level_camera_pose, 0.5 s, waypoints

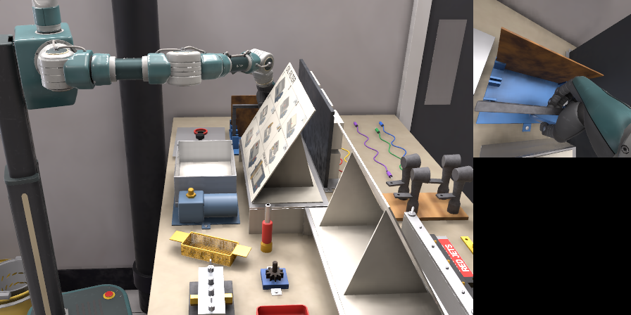R 107 691 1720, 1 97 -26, 37 23 90, 17, tips 15 18 124, 21 45 117, 4 54 123, -12 49 113, -28 85 110. Base. Camera 810, 0 44 90, 100 -1 0
R527673680501597474537523590017t500500500i500500500m500500500r500500500l500500500 B500500500

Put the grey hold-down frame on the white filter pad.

R527673680501597474537523590009i499488489m500496498r503483485l500504499
